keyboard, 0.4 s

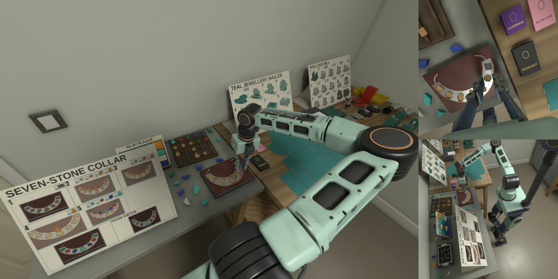R 141 646 515, 0 100 0, 95 0 31, 24. Base. Head -29 43. Camera 1557, 0 68 73, 100 0 0

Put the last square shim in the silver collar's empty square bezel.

> a19 r15 w12 q1
